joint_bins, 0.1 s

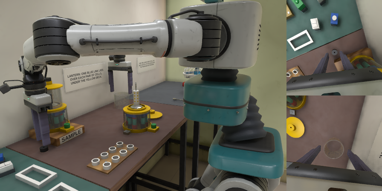R joints 104 20 -125 56 -61 74 117, 607 -215 99, 0 0 -100, 100 0 0, 114. L joints 91 43 -105 70 -84 77 -79, 560 328 45, 0 0 -100, 96 -26 0, 47. Torso joints 307. Base. Camera -83 740 367, 48 -84 -25, -87 -49 -2

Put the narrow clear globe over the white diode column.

125 128 127 128 128 124 128 227 128 128 128 128 128 128 128 93 128 128 128 128
